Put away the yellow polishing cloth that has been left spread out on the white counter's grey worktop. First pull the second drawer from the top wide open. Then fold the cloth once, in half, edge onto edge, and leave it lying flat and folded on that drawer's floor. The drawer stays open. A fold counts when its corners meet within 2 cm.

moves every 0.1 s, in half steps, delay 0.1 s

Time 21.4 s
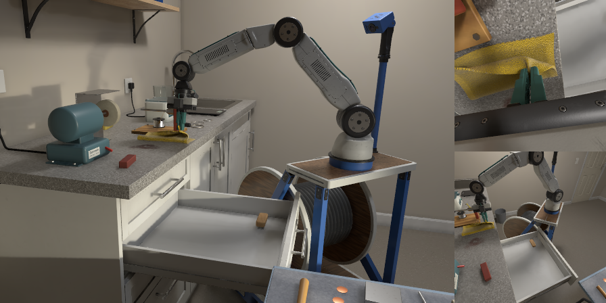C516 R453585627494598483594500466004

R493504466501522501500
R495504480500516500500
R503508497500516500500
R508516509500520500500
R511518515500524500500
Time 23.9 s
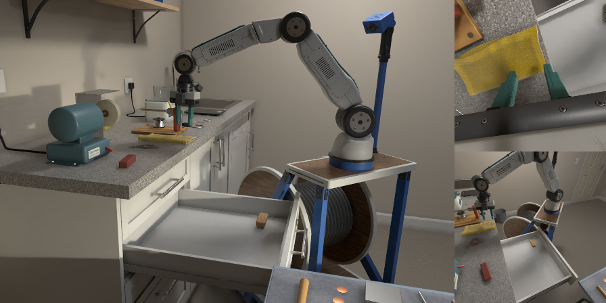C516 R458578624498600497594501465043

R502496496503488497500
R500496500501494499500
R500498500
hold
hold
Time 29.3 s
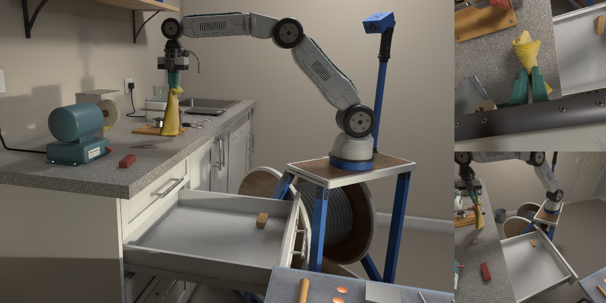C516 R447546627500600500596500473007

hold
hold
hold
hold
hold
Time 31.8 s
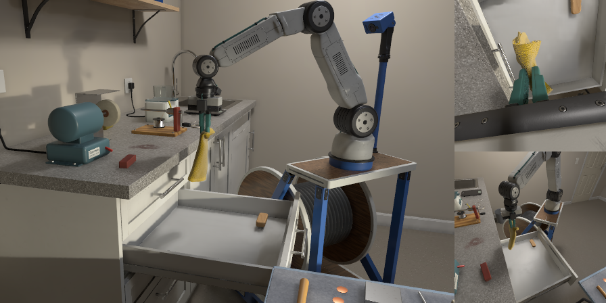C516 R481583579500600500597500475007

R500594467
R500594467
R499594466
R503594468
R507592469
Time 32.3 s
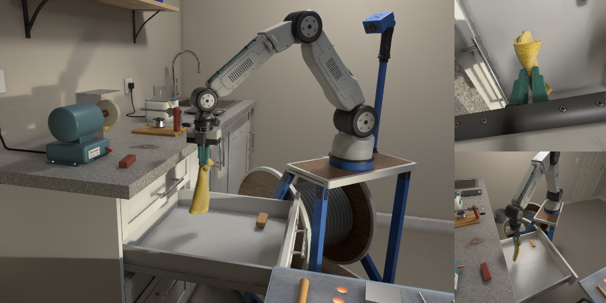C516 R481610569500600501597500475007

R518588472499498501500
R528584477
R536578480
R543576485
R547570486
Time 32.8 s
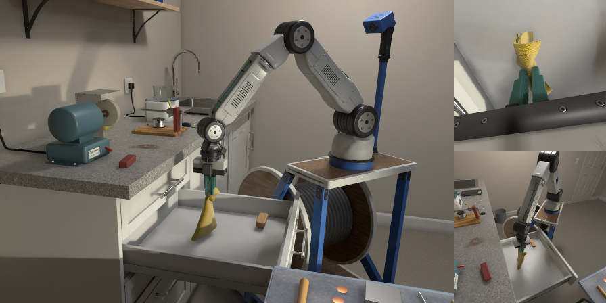C516 R489633563500600500597500476007

R552568485
R557562485
R560556485
R564548484
R566544483
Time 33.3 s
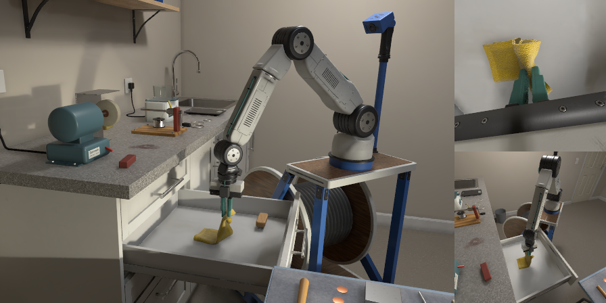C516 R505650559500600500597500476007

R566540483
R564538484
R551536488
R537536490
R523530495
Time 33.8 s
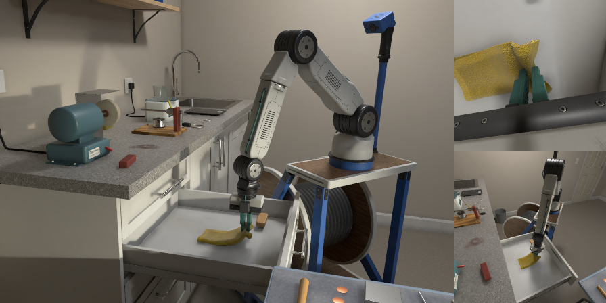C516 R521661555500600500597500476007

R510520496
R504510499
hold
R500500500
hold
R501500499500500500518
R507500499
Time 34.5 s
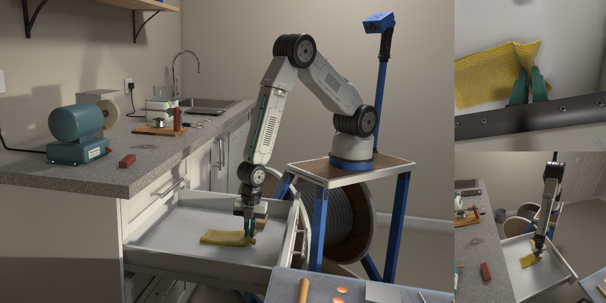C516 R522664555500600500597500476007

R513498496499500499536
R516498496
R517500498
R511500498
R504496499
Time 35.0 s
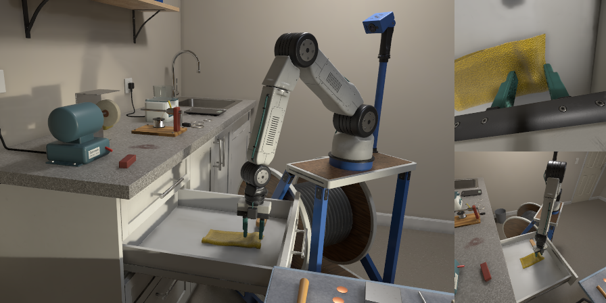C516 R526664554500600499597500476043

R500482500
R497464500500500500508
R491442502
R483426505501500499519
R470418509
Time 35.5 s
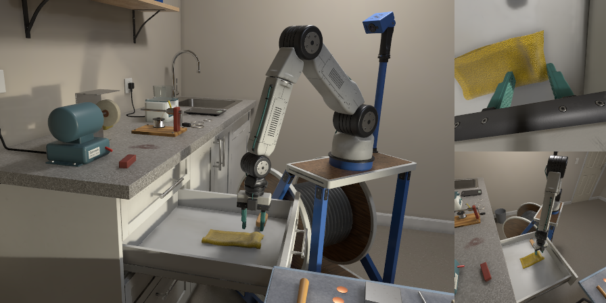C516 R524652554500600500597499476070

R459418511500500500519
R454418512
R454420512500500500514
R459426511
R464436508500500500507
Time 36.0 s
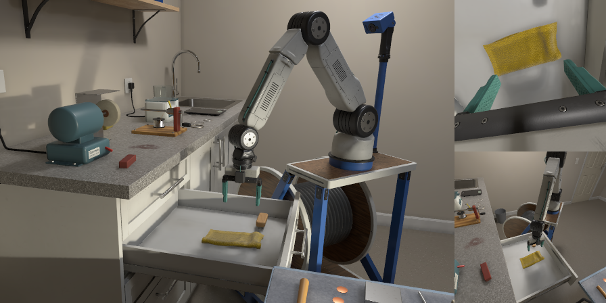C516 R511627557500600499597499476110

R473454506
R481468504
R491484502
hold
hold
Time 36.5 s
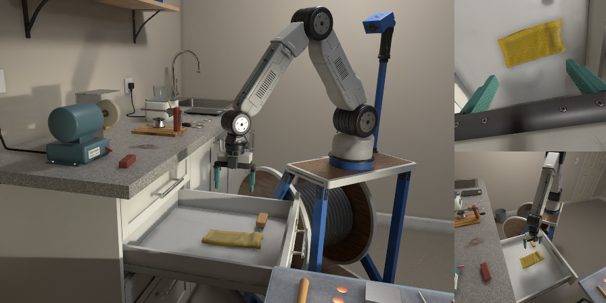C516 R508622558500600499597499476110

R500500500
hold
hold
hold
hold
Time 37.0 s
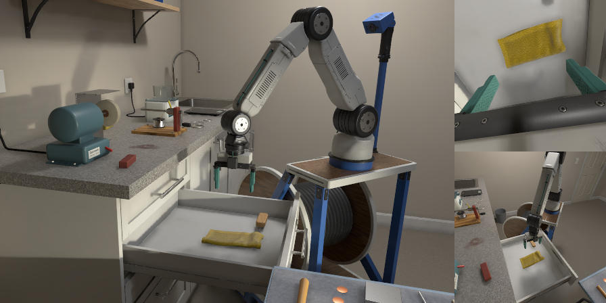C516 R508622558500600499597499476110

hold
hold
hold
hold
hold
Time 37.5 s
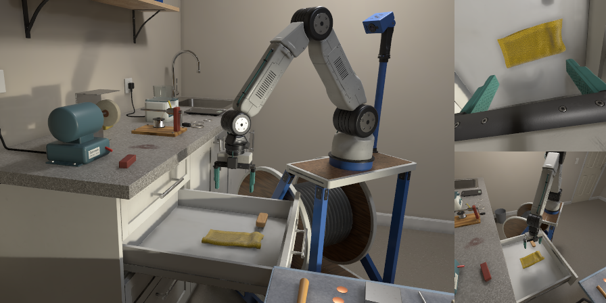C516 R508622558500600499597499476110

done
